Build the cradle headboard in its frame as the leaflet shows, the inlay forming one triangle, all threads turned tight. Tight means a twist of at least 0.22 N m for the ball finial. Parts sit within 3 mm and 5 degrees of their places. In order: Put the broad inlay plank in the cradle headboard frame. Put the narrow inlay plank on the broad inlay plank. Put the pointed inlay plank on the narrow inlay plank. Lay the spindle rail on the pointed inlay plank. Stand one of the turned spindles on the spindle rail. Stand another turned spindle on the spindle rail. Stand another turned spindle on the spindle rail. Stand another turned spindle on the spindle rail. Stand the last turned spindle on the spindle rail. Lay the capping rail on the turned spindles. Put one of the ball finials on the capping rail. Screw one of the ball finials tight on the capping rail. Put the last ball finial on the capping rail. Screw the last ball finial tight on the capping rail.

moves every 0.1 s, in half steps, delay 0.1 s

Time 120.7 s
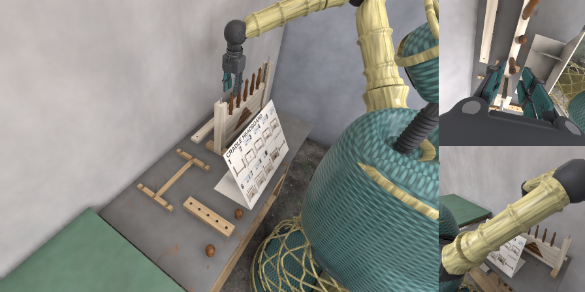C547 R517643470500600500582500443034e630550491

Re490446446
Re488448446
Re485450442
Re486460451
hold
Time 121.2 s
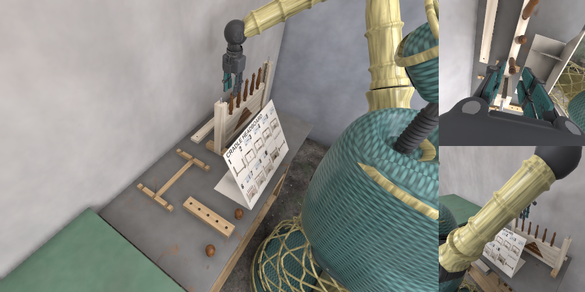C547 R517643471500600500582500443034e627537477

hold
hold
hold
hold
R491488518500498500534
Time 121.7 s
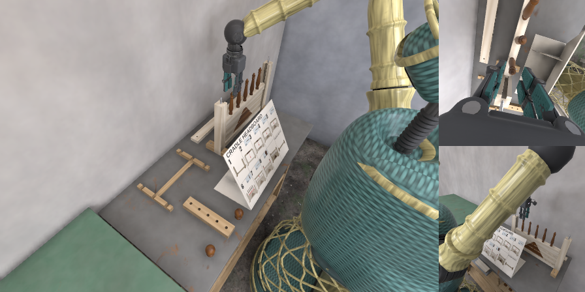C547 R517643471500600500582500443034e627536477

R480480542
R470488566e481516515
R464504579
R469532579
R480560574
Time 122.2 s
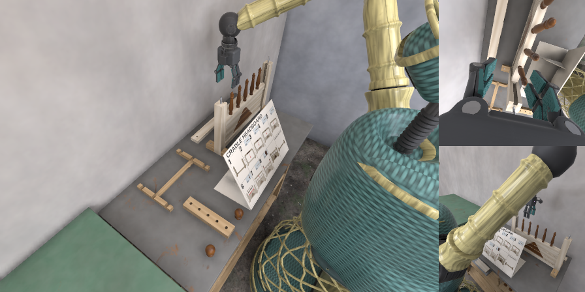C547 R510641486500600500583500444068e621542482

R490580567e472542533
R496586558e474540530
R497588553e475542531
R498590554e476546533
R498592554e475548531
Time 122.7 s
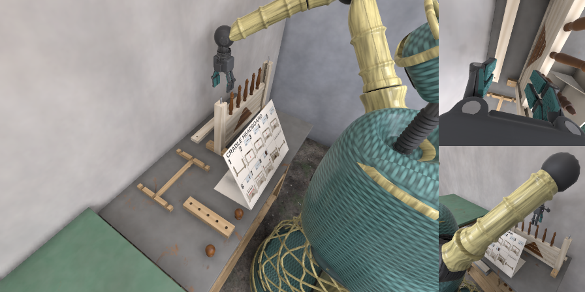C547 R508663503501600500583499444068e614555492

R497590553e474550529
R496588551
R495590547
R495594539
R496590529e469548518
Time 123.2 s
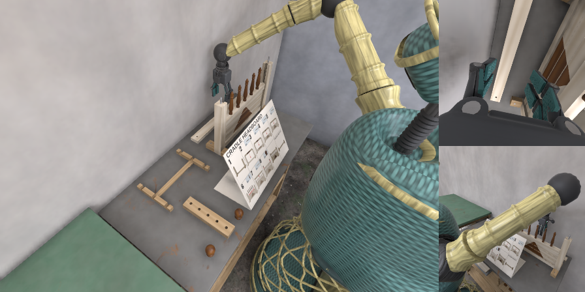C547 R506688517501600500583499444068e607570500

R497572517
R499548506501502502500
R500524500
hold
hold
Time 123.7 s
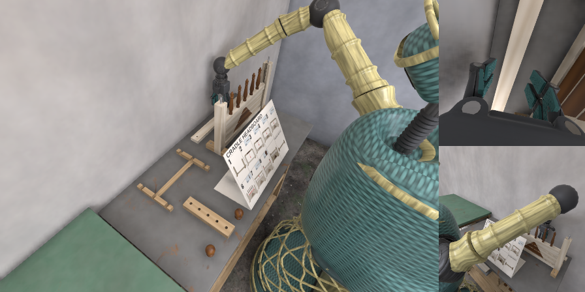C547 R506703520500600500582500443068e603576502

hold
R500518500
R500538500
R500552500
R500554500e476524504
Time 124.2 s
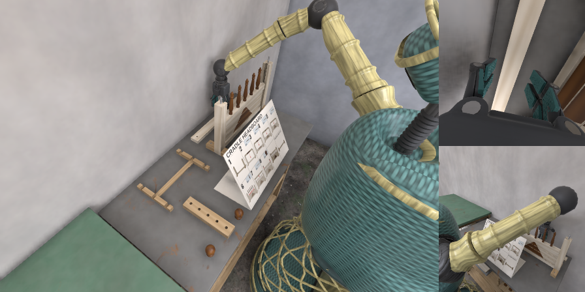C547 R506708520500600500582500443068e601580503

R502558499
R499554498
R502548499
R500534500
R500518500
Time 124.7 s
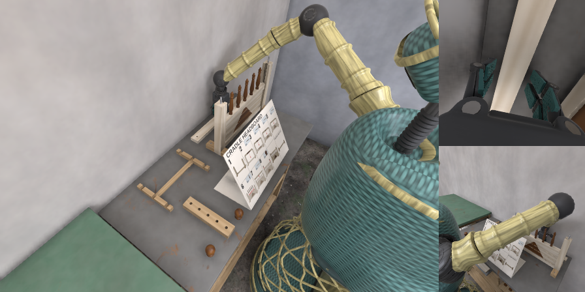C547 R506722520500600500582500443068e596587504

R500504500502500499500
hold
R499498498500500500460
R499500498500500500460
R500500500500500500460
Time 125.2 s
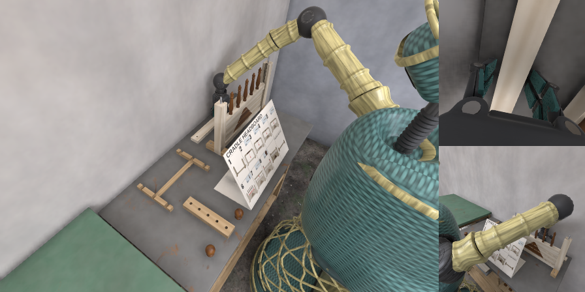C547 R506724520500600500582500443054e595587504

R502500499500500500460
R502500499500500500490
R500500500500500500490
R500500500500500500490
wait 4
R500484500
R499468498
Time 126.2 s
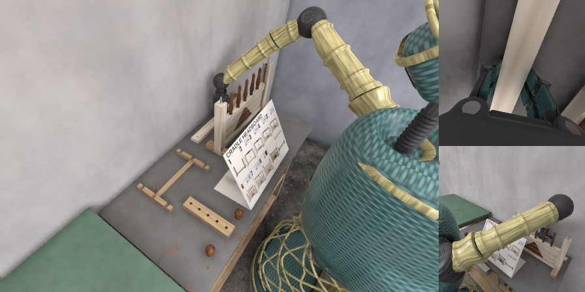C547 R506724520501600500582500443048e596587504

R499442498e516466492
R501424497e524456489
R504406495e533448488
R507398493e539446486
R511394491e542444484
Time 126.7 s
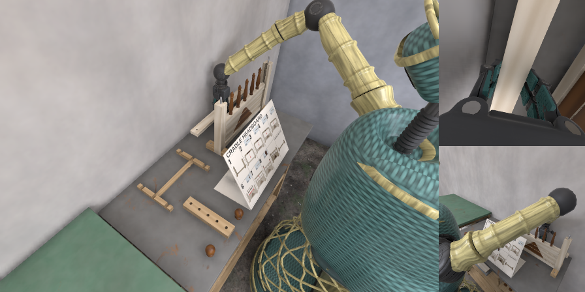C547 R506708520500600501582500443048e601578502

R515396487e544446483
R519396485e548446482
R522396483e550448481
R527400479e552448480
R530400477e555450478
